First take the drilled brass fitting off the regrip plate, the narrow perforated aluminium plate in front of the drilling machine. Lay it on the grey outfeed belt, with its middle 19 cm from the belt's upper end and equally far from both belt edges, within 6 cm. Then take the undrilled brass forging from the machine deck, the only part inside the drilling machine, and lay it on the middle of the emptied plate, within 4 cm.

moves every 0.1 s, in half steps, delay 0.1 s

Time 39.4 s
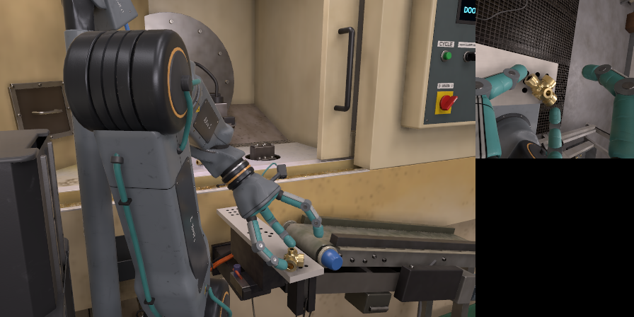C512 R527571403563574478507466406080t500452646i541524647m459524647e474497345

hold
hold
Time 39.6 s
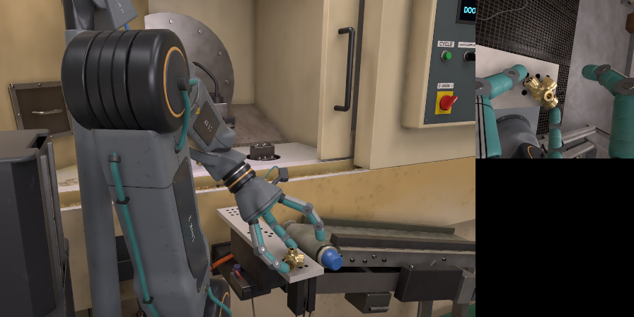C512 R528572403563574478507467406080t500452646i541524647m459524647e474497345

hold
Rt500512500i490494500m510494500
hold
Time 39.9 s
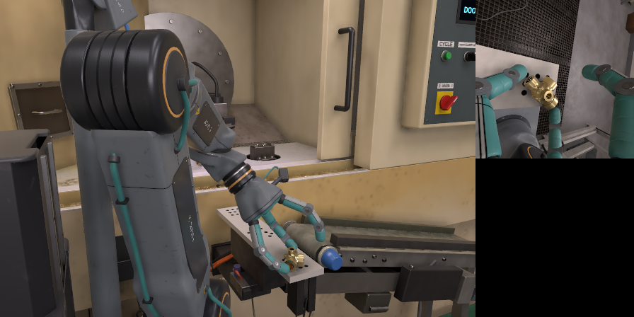C512 R528572403563574478507467406079t500452647i541524647m459524647e474497345

Rt500512500i490494500m510494500
Rt500503499i496497499m504497499
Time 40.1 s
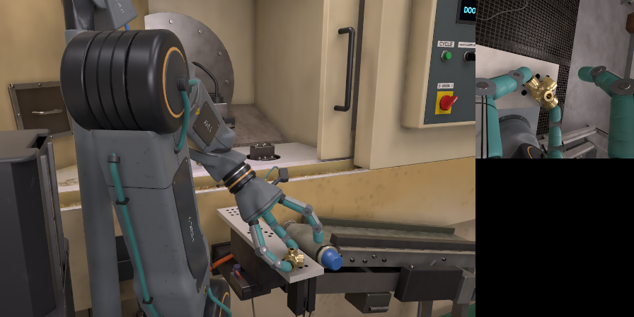C512 R528572403563574478507467406062t500461647i533520647m466520647e474497345

Rt500514496i483490494m518489494
Rt500525490i471483485m532481484
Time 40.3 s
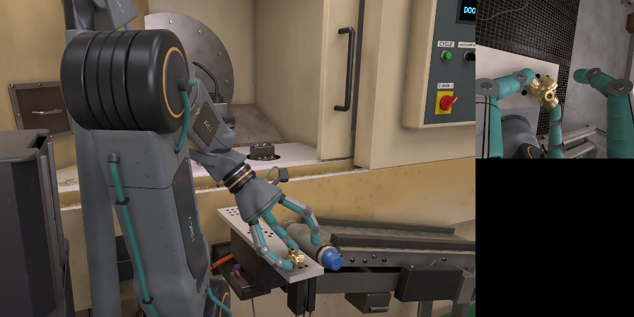C512 R528572403563574478507467406058t500462647i530517646m467520647e474497345

Rt500531487i469482481m537477479
Ri481489488m530473480
